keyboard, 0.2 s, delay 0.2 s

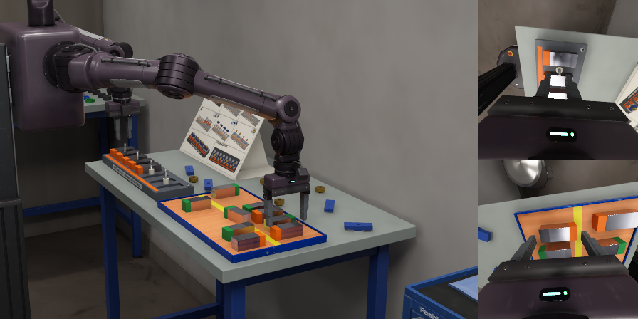R 122 694 1834, 0 100 0, -89 0 -45, 91. L -401 655 2543, 0 100 0, 87 0 49, 29. Base. Camera 744, 0 28 96, 100 0 0

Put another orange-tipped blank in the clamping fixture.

R> f8
